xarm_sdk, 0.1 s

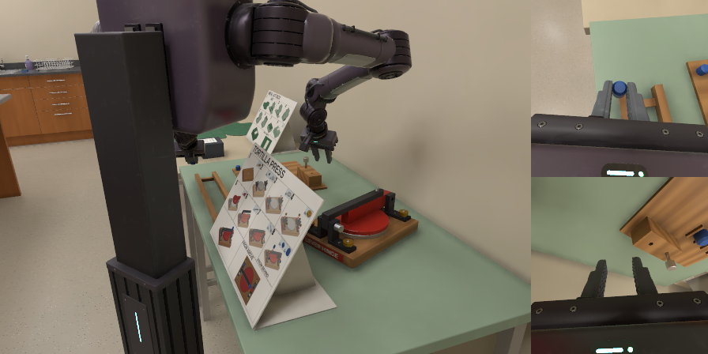R 591 -77 961, 51 6 -86, -6 100 3, 34. L 457 414 909, 55 45 -71, 63 -77 0, 18. Base. Camera -568 -616 1396, 77 52 -37, 55 -83 -2
right.set_servo_cartesian([590.8, -77.1, 961.3, 178.1, 31.1, -177.5])
right.set_gripper_position(260)
left.set_servo_cartesian([457.5, 414.4, 909.4, 179.9, -44.9, 39.3])
left.set_gripper_position(142)
base.move(0.0, 0.0, 0.0)

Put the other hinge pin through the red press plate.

right.set_servo_cartesian([618.7, -23.7, 954.4, 179.1, 39.5, -175.4])
left.set_servo_cartesian([457.5, 414.6, 909.7, 179.9, -45.0, 39.3])
left.set_gripper_position(0)
base.move(0.0, 0.1, 0.0)
